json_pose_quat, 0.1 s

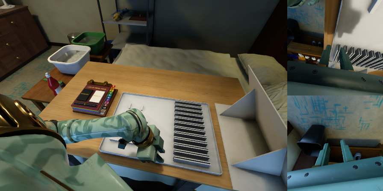R 23 -443 456, 10 -41 -91, 79 59 -18, 30. L 315 115 852, 22 -44 -87, 89 45 1, 24. Base. Head 39 46. Camera 134 50 1360, 54 44 -72, 63 -78 0
{"right": {"position": [0.023, -0.443, 0.456], "rotation": [0.137, 0.420, 0.881, -0.169], "gripper": 0.030}, "left": {"position": [0.315, 0.115, 0.852], "rotation": [0.218, 0.510, 0.822, -0.131], "gripper": 0.024}, "base": [0.000, 0.000, 0.000], "head": [0.681, 0.802]}

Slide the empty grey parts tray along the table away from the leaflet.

{"right": {"position": [0.023, -0.442, 0.456]}, "left": {"position": [0.314, 0.105, 0.849], "rotation": [0.225, 0.497, 0.828, -0.131], "gripper": 0.023}, "head": [0.679, 0.803]}
